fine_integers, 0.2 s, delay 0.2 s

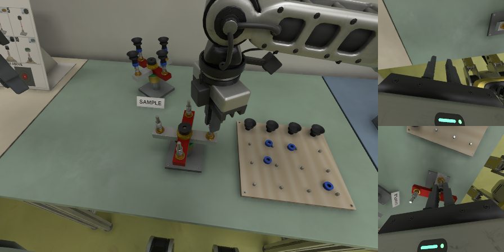R 360 -13 955, 0 0 -100, -87 -50 1, 12. L 330 349 1052, 0 0 -100, -38 -93 0, 25. Base. Camera 115 9 1243, 62 7 -78, 12 -99 0
36009,-1260,95528,27160,-15675,-12,1235,32976,34946,105156,-30818,6040,-2,2463,0,0,0

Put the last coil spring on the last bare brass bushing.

36014,-1273,93265,27181,-15682,-5,40,32976,34941,105158,-30817,6045,-4,2463,-8,-1,0
